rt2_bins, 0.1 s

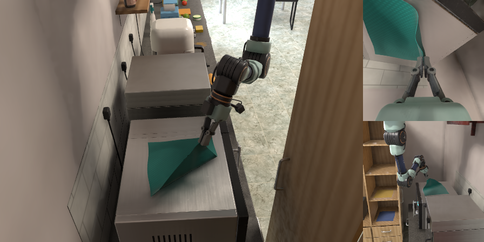R 302 366 1211, 39 22 -89, -41 91 5, 2. Base. Camera 444 1102 1859, -8 -79 -61, -99 13 -5

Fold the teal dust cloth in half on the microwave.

0 131 113 127 136 123 117 254 128 128 128
